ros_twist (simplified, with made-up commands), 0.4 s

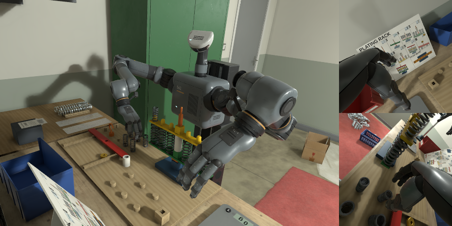R 451 5 1003, 0 0 -100, -1 100 0, 49, tips 17 14 124, 26 79 125, 6 79 125, -13 40 67. L 560 532 1173, 0 -26 -97, -100 1 0, 96, tips 17 13 122, 29 -106 123, 6 -107 125, -18 -107 121. Camera 898 807 1486, -59 -72 -38, -79 61 6

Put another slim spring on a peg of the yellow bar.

right_twist: {linear: {x: 0.000, y: -0.002, z: -0.060}, angular: {x: 0.00, y: 0.00, z: -0.02}}
right_gripper: {position: 0.038}
right_thumb: {thumb_x: 0.000, thumb_y: 0.012, thumb_z: 0.000}
right_index: {index_x: -0.002, index_y: -0.015, index_z: 0.000}
right_middle: {middle_x: 0.000, middle_y: -0.015, middle_z: 0.000}
right_ring: {ring_x: 0.000, ring_y: 0.000, ring_z: 0.000}
left_twist: {linear: {x: 0.000, y: 0.000, z: 0.000}, angular: {x: 0.00, y: 0.00, z: 0.00}}
left_gripper: {position: 0.096}
left_thumb: {thumb_x: 0.000, thumb_y: 0.000, thumb_z: 0.000}
left_index: {index_x: 0.000, index_y: 0.000, index_z: 0.000}
left_middle: {middle_x: 0.000, middle_y: 0.000, middle_z: 0.000}
left_ring: {ring_x: 0.000, ring_y: 0.000, ring_z: 0.000}
